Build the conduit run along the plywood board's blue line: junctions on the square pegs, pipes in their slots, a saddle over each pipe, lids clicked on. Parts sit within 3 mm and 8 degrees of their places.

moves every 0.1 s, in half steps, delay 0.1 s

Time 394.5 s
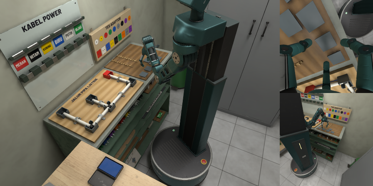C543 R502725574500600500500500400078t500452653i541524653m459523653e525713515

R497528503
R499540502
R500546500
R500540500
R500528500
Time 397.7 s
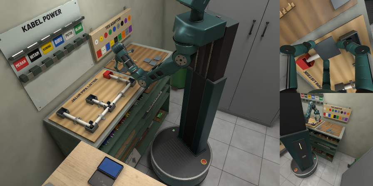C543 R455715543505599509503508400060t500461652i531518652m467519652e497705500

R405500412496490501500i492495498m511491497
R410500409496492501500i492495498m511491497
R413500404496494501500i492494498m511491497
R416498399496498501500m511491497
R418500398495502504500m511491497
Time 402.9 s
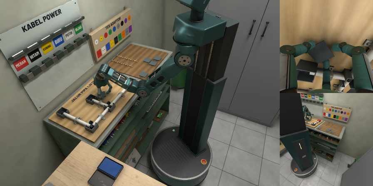C543 R423734502500600500573500432051t500461652i520512649m467519652e493708480

hold
R500498500t500510498i501501500m513492496
R500482500500502500500
R498462499500508500500
R491446490500528500500
R482442480499550498500
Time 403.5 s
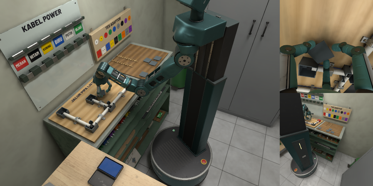C543 R423730502500600500571500430051t500461652i521512649m467519652e491706480

R467454464499566498500
R453468449501574498500
R449484444502570499500
R453498449502560499500
R464510460500544500500
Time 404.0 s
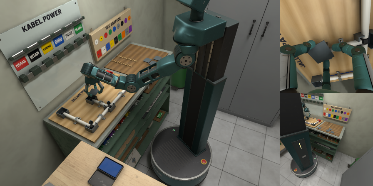C543 R412720490501600500517500401051t500461652i521512649m467519652e477690473

R474516472500526500500
R486512485500512500500
hold
hold
hold
R502504499
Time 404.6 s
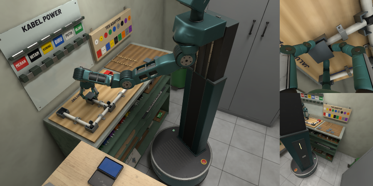C543 R407722485501600500500500400051t500461652i521512649m467519652e471679469

R502506499501500502500
R500510500
R500510500
R500510500
R500512500
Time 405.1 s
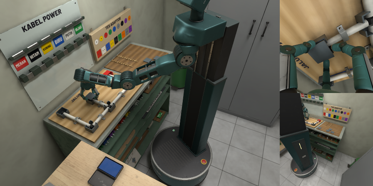C543 R407724485500600500500500400051t500461652i521512649m467519652e472680469

R500512500
R500512500
R500508500
R500504500
hold
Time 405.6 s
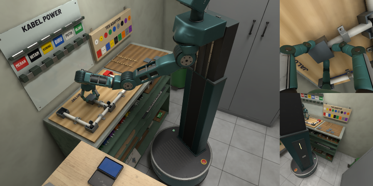C543 R407727485500600500500500400051t500461652i521512649m467519652e472681469

hold
R500504500t500507499i499500500m508495498
Rt500501500m501499500
Rt500499500i501500500m499500500
R500502500t500499500i502501500m499501500
Rt500498500i503502500m499501500
R498496501t500498500i503502500m498501500
R500480500t500493500i511506502m494503500
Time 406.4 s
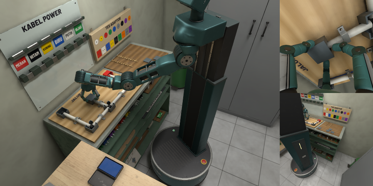C543 R408727485500600501500501400055t500458653i522513649m465520652e472682469

R498468501i514508503
R484474509t500497500i513507503m497502500
R469490517498500501500t500501500
R477498515t500502500i504502501
hold
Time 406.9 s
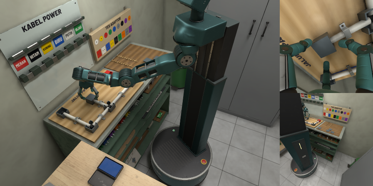C543 R404722487500600500500500400074t500453653i537521652m460523652e469675470

hold
Ri501501500
hold
hold
R498500501t500506500i495497500m505497500
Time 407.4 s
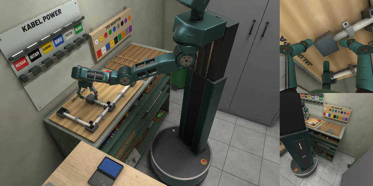C543 R403722488500600500500500400075t500454653i539523653m460523652e469673471

R498500501502500499500t500511500i490494500m510494500
R500500500t500512500i489494500m510494500
Rt500513500i489494500m511494500
R502502499t500502499i497498499m502499499
R500504500t500506498i493496497m507496498
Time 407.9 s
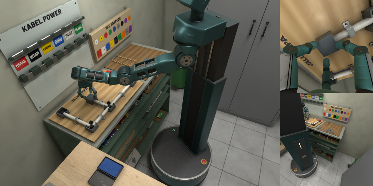C543 R403722488500600500500500400049t500468653i528516653m471517653e468673470

Rt500503500i497498500m504498500
R500502500t500502500i497498500m503499500
R500504500t500505499i494496498m506497498
R500506500t500499500i500500501m500500501
R500514500t500503499i497498499m504498499
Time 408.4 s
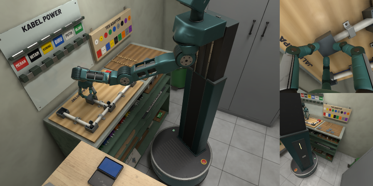C543 R403723488500600500500500400036t500473652i522513651m477513651e469673470

R500522500t500499501i503502501m498501501
R502528499i502501501m499501501
R502536499i499500500m501499500
R500536500t500503499i495497499m505497499
R500534500t500506498i492495497m508495497
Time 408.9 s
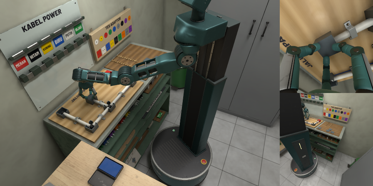C543 R403725488499600501500501400034t500474651i521512651m478513651e468673470

R500524500i491495497m509495497
R501510498t500505499m507496498
R500502494i499499500m503499499
R502500491t500494503i510506504m490506504
Rt500492504
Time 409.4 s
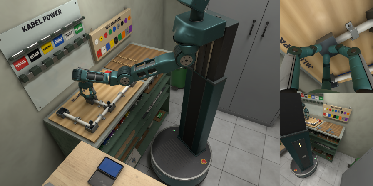C543 R403725488500600501499501400018t500479649i513507648m487508648e469673470

Rt500491504
R501504502t500493503i504503502
Rt500494502m497502501
Rt500494502m498501501
R498502501500500500500
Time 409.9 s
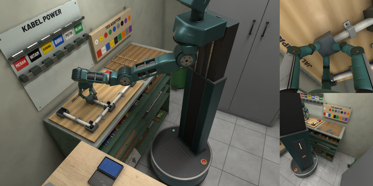C543 R403724487500600501500501400037t500473653i523513652m476514652e469673470

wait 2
Rm501500500
hold
R501498502t500494500i504502500m498501500
R503480503t500487500i510506500m492504500
R510462514501500496500t500486499i513507500m488507500
R531452537501500487500t500487499i514508500m485508500
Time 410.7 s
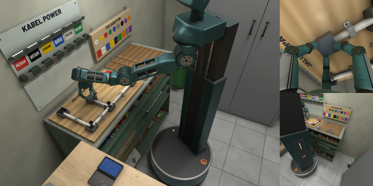C543 R403723488500600501500501400049t500464654i527516653m474515653e469673470

R552454560500500479500t500493499
R567470583503500472500
R572486596504500470500
R573494604503502472500
R571494607502506477500t500501500
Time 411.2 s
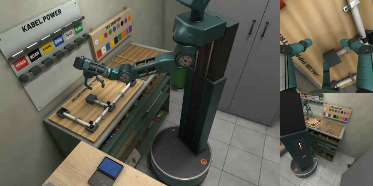C543 R417713505519598503500503400078t500452652i541524653m459523653e470675479

R570494609503508481500
R569496607502510485500
R571498607503514487500
R575496606501518489500
R578498603502520491500
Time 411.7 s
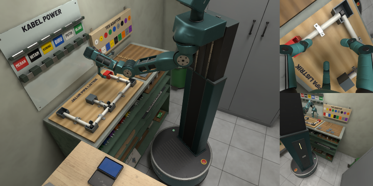C543 R436712534535594501492504400078t500453652i541524653m459524653e475678495

R582498600503520495500
R587500596503522497500
R590500593503526497500
R594500590502528499500
R597500587503528503500
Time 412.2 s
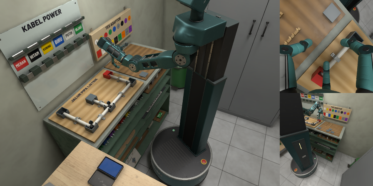C543 R456712558539592496475506403078t500453652i541524653m459524653e484681512

R600500582505530505500
R603502577506532507500
R608502574507534510500
R610504573508536512500
R611506571511538516500
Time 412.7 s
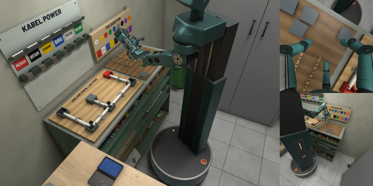C543 R486712582531594488445507417078t500453652i541524653m459524653e499683528

R611508569514538519500
R607510572519538522500
R601516572520536521500
R586532563518528520500
R564546553513518517500
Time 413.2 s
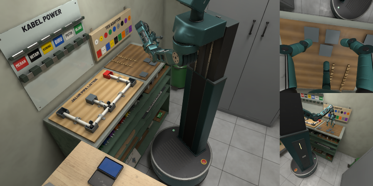C543 R514715601509599494419504441078t500453652i541524653m459524653e518685539

R538550533509510510500
R518542514504504505500
R505522503
hold
R500500500
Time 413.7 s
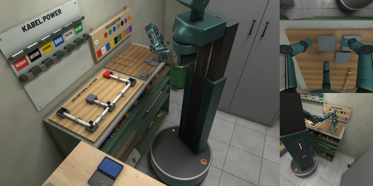C543 R523726609500600499414499449078t500453652i541524653m459524653e527688541

hold
R499504498
R498514499
R498528499502500499500
R499540498
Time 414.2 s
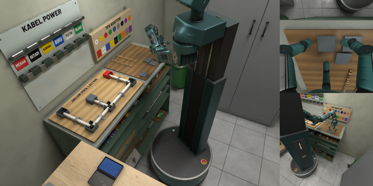C543 R523727609500600500414500449078t500453652i541524653m459524653e527688540

R499542498
R500534500
R500524500
R500512500
hold
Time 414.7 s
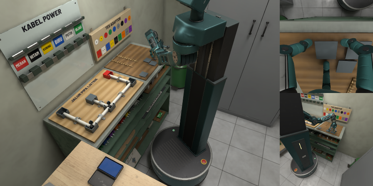C543 R523736609500600500414500449078t500453652i541524653m459524653e527692539

hold
Rt500501500i499499500m501499500
Rt500507500i494497500m506497500
Rt500512500i490494500m510494500
Rt500501500i498499500m502499500
Rt500504499i494496499m506496499
Rt500508498i489494497m509495497
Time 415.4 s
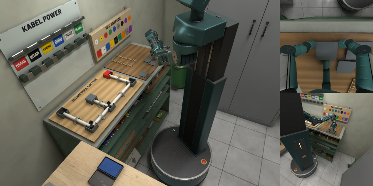C543 R523736609500600500414500449064t500460653i536521653m466520653e527692538

Rt500511497i486492496m513493496
Rm510494497
Rm509495498
hold
hold
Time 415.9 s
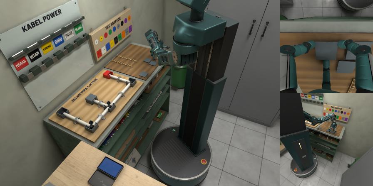C543 R523736609500600500414500449059t500461652i534520652m469518652e527692538

R499480498
R496458493501498496500
R483436478499494488500
R467426455495490481500
R444428433491484475500
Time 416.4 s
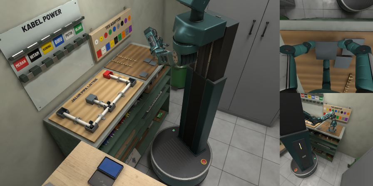C543 R522729607504600500415504447059t500461652i534520652m469518652e525691538

R425442417489476470500
R409458413489470468500
R401470413492466471500
R398480416495464474500
R396486417496462478500i488492496
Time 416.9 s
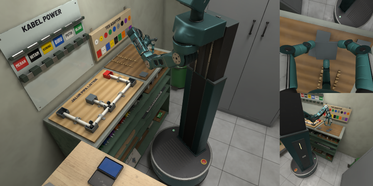C543 R502714587529596498432519429059t500461652i534520652m469518652e508692528

R397492414497462482500i489492496
R401496411498464486500i489492497
R404498408499464488500i489492497
R407498405497464490500i489492497
R412500402498466494500i489492497
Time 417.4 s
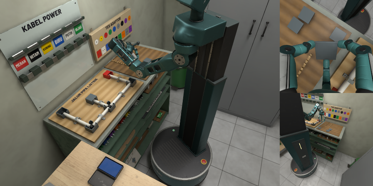C543 R476712564544589509464527411059t500461652i534519652m469518652e493695509

R416500399499466496500i489491497
R419500396499466498500i489491497
R423498395500466500500i489491497
R428498391498466501500i489491497
R433500388497468503500i489491497
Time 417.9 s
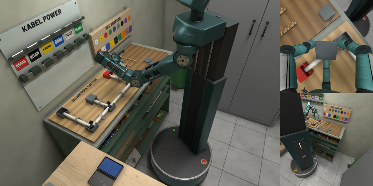C543 R453712537542588523495528404059t500461652i534520652m469518652e484697490

R439500384497468505500i489491497
R444500381497468505500i489491497
R450502379495468505500i489491497
R454502378493468506500i489491497
R459502376491470507500i489491497
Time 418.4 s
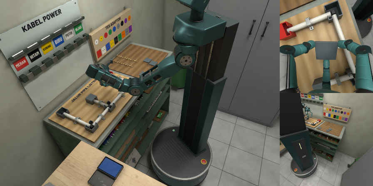C543 R437712506531589533524526406059t500461652i534520652m469518652e482696471

R463502375490472509500i490490497
R469502374486474510500i490490497
R473502373484476509500i490490497
R475504374482478509500i490490497
R478506375478482510500i490490497
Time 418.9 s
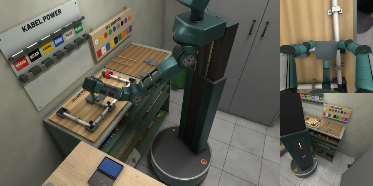C543 R427713472516594530546520413059t500461652i534520652m469518652e482694454

R476510376474488511500i490490497m508495498
R473512379472494512500i490490497
R464518392472496512500i490490497
R460526409474498511500i490490497
R469534440483500507500i490490497
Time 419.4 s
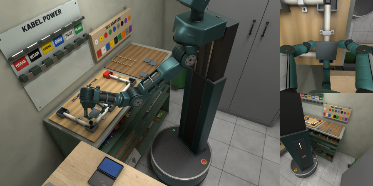C543 R421715442505599512553507416059t500461652i534520652m469518652e482688442

R482534466490500503500t500510498i490490497
R492522488i490490497
Ri490490497
Ri490490497m508495498
Ri490490497
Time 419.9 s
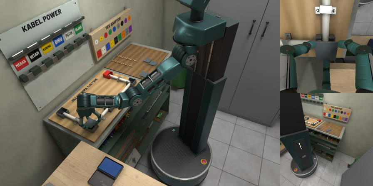C543 R415722429501600501554500416059t500461652i534520652m469518652e481685440

R501500502501500502500i490490497m507495498
R499502502499500504500i490489497
R497504505i490489497
R497504505501500502500i490489497
R499504502i490489497
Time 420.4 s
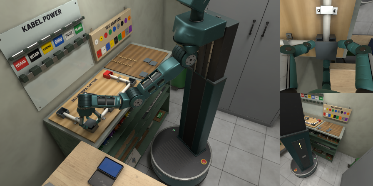C543 R415723430499600500554501416059t500461652i534520652m469518652e482687441

R500508500i490489497
R500510500i490489497
R500512500i490489497
R500512500i489489497
R500512500i489489497
